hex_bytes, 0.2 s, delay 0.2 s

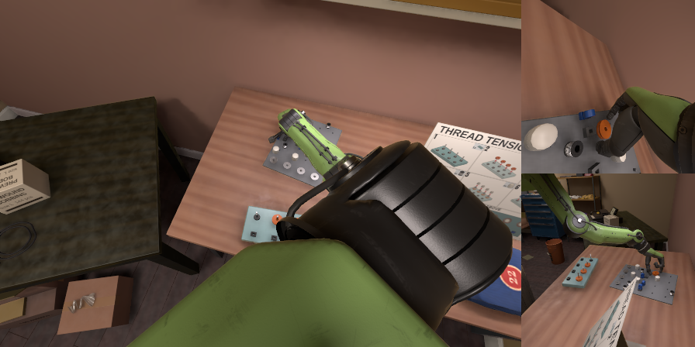R 116 765 599, 33 94 11, -31 0 95, 29, tips 15 16 124, 15 77 125, 6 43 74, -10 40 67. Base. Head -40 62. Camera 785, 0 88 47, 100 0 0

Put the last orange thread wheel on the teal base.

800800800800800800CC28038208008037DA800800800800800800800800800800800800
